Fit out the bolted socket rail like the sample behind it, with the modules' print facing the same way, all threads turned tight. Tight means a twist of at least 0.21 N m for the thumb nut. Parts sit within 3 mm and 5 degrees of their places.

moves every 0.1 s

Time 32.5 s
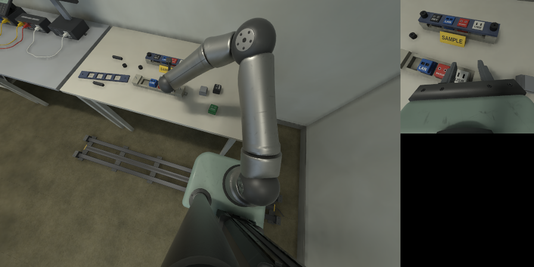C569 R461652395490566574599500513064e528555330

R547502497500474500500e564483492
R547503496500474500500e567491491
R547502496500474500500e568498489
R547502496500474500500e570505486
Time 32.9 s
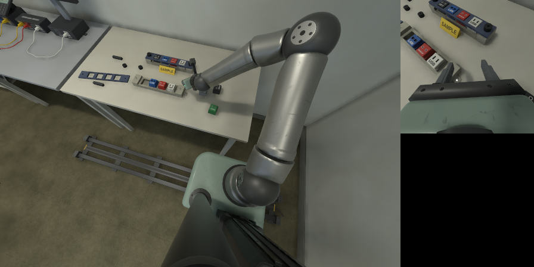C569 R482653393462566565586500551066e558550325

R547502497500474501500
R547502497500474501500
R548501497500474501500
R548502496500474500500
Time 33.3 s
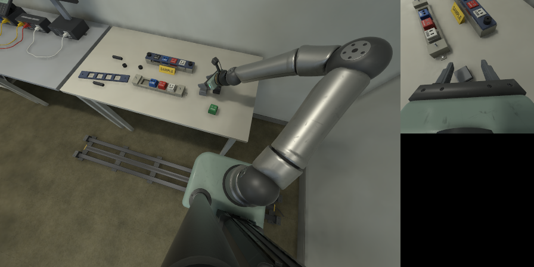C569 R504654391440566544559500580066e587557317

R546502496500476500500
R541501496500478501500
R533501496500482501500
R524501497500487501500
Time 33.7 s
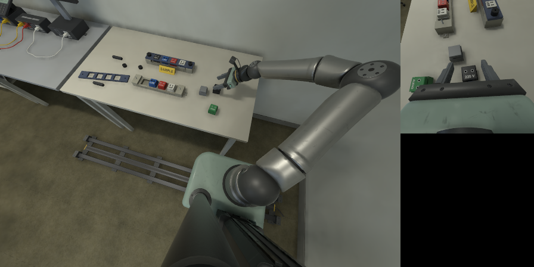C569 R521654389429566524532500595066e602566310

R515501498500492500500e510510497
R508501499500496500500
hold
hold
hold
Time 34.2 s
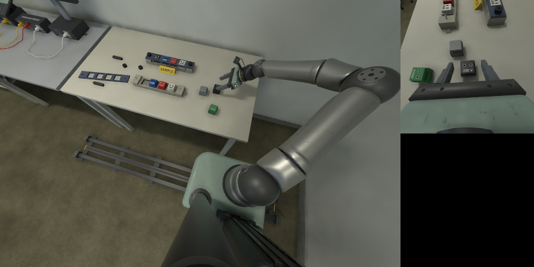C569 R524655388427565520527500596066e605569310

R500500500
hold
R499501500
R498504500
R496509501
R495515502
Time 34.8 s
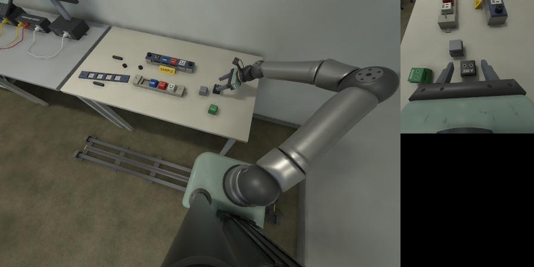C569 R523657388427565520527500596066e605571311

R495518502
R495517501
R496512501
R498507501
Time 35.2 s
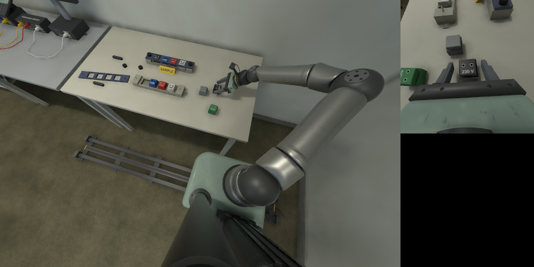C569 R521664389427565520527500596066e604575314

hold
hold
R500500500500501500460
R500500500500501500460
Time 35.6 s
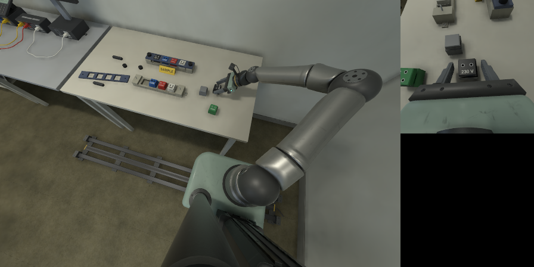C569 R520665389427565521528500596051e604576314

R500500500500500500460
R500500500500500500490
R500499500500500500490
R500495500500500500490
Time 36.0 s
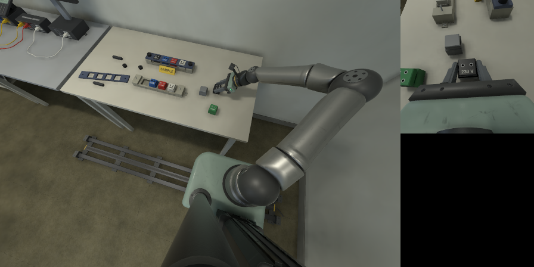C569 R520664389427565521528500596044e604576314

R500488500
R500478500
R500471500
R500471500
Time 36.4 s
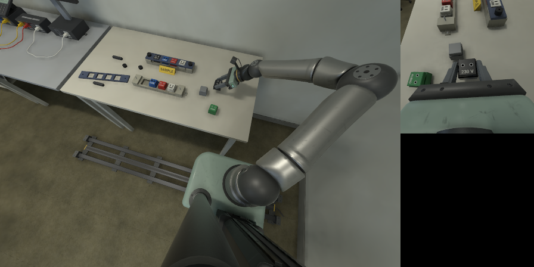C569 R521654389428566521528500596044e603569312

R500475499e498486492
R500484500e499491494
R500491500e499496498
Re500499499
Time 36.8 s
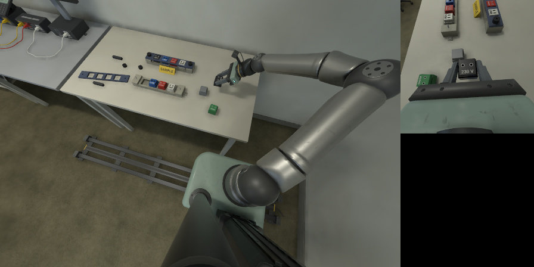C569 R520647389427565521528500596044e602564309

hold
hold
hold
B500502500
B500508500
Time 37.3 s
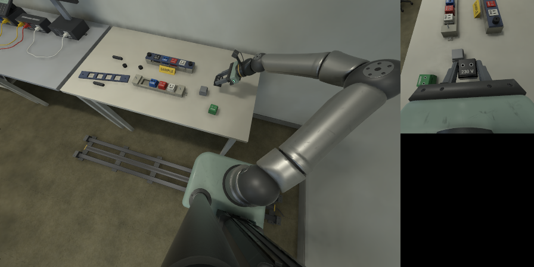C569 R520647389427565521528500596044e603564309

B500516500
B500525500
B500533500
B499540500
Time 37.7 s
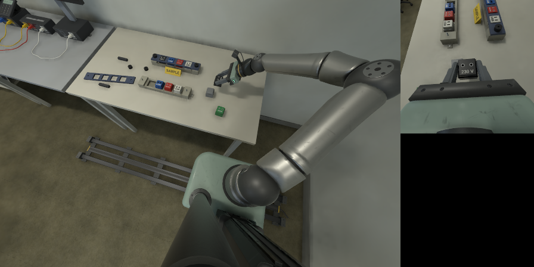C569 R520647389427565521528500596044e605564308

B499547500
B500552500
B500557500
B500561500
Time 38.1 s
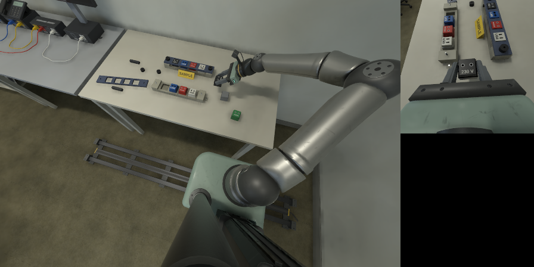C569 R520647389427565521528500596044e606564308

B500564501
B500567501
B499568500
B499568500
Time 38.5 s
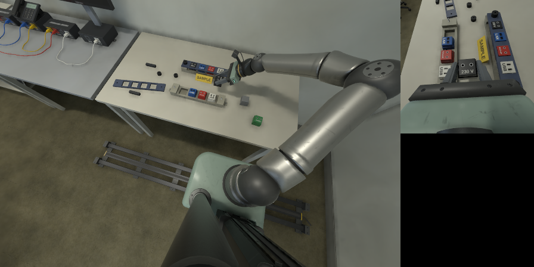C569 R521647389427565521528500596044e606564308

B500568500
B500566500
B500562500
B500558500
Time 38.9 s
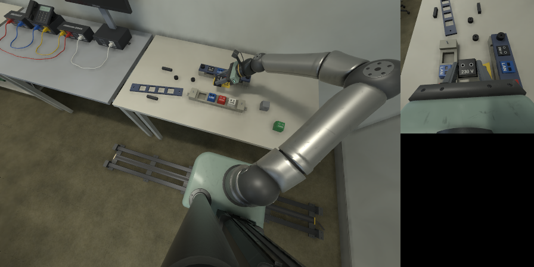C569 R521647389427566521528500596044e606564308

B500554500
B500548500
B500542500
B500535500
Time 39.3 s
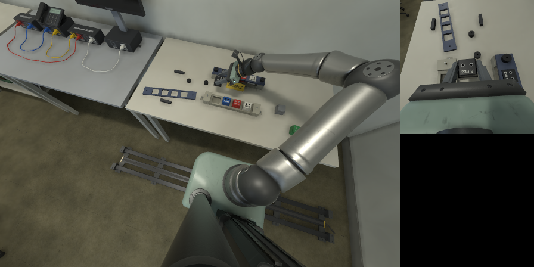C569 R521647389427566521528500596044e605564308

B500528500
B500520500
B500511500
hold
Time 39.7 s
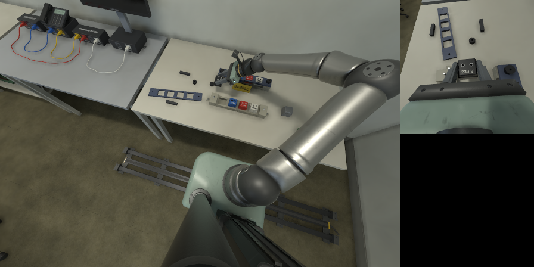C569 R521647389427566521528500596044e603564309

hold
hold
hold
R500500499500502500500
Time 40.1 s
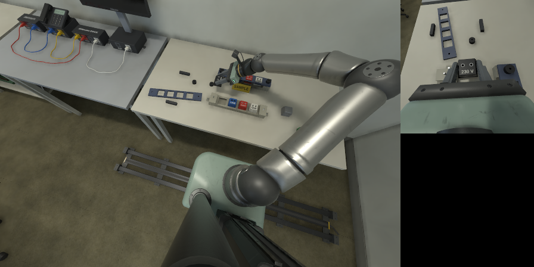C569 R521647389427565521528500596044e602564309

R501500498500505500500
R502500496500512500500
R502500494500518500500
R503500492500523500500
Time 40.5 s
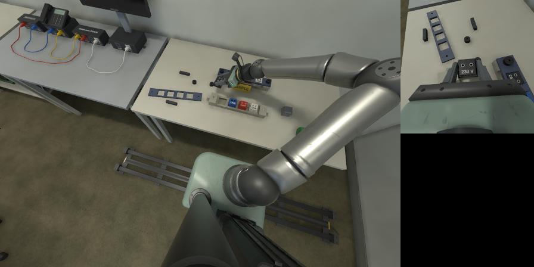C569 R521648387434565536548500588044e603559305

R504500491500526500500
R505500489500527500500
R505500489500527500500
R506500490500527500500
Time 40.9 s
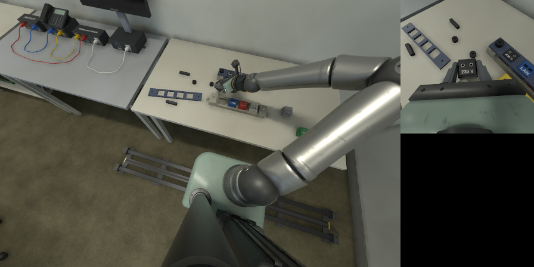C569 R523648382454565560580500560044e600551299

R506500489500527500500e483484501
R506500489500526500500e479484505
R506500489500526499500e477487508
R507501488500527499500e476490511
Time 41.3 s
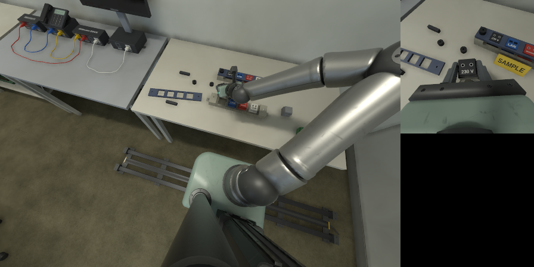C569 R526648377482566573597500524044e592545301

R507500487500527500500e474492514
R507500487500527500500e474494516
R506501487500526500500
R505505488500522500500
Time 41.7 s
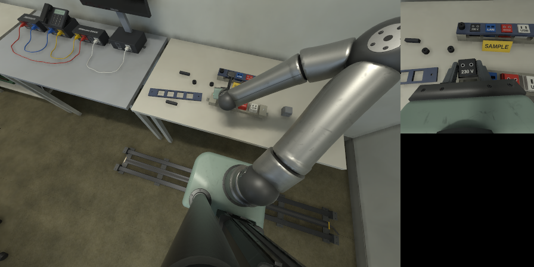C569 R529648371512565575599501484044e581543307

R504510491500517499500
R502517495500510499500
R500522498500505500500
R500522500
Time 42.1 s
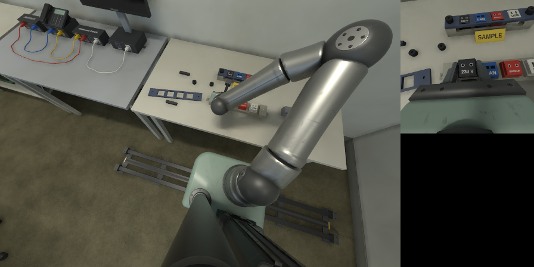C569 R530655369522565572596500470044e577549317

R500518500
R500515500
R500513500
R500509500
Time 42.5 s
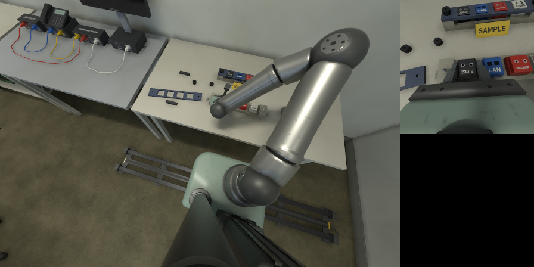C569 R530663369523565572595500470044e577556322

R500505500
R500502500
R500501500
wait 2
R500501500500500500510
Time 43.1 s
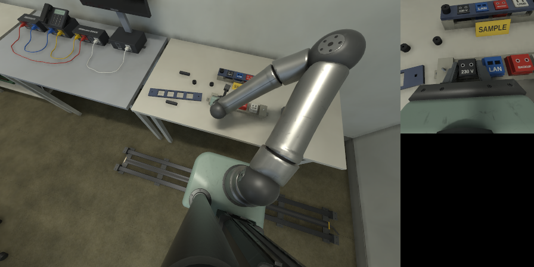C569 R530663369523565572595500470044e577557323

R500501500500500500504
hold
hold
R500497500
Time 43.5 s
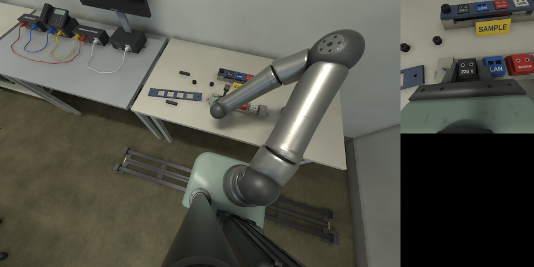C569 R530664369523565572595500470048e577557324

R500491500
R499483500500499500500
R497475500500498500500
R491475502500494500500
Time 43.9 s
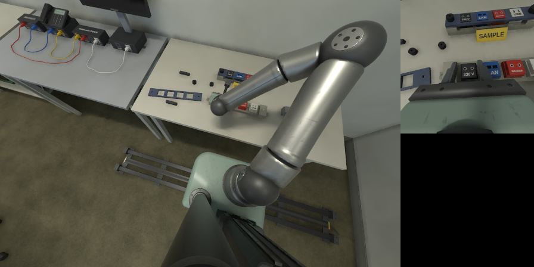C569 R529655369521565573596500473048e576550318

R480482505499486500500e503485484
R470490508499480500524
R464496509500475501500
R460499508500472501500
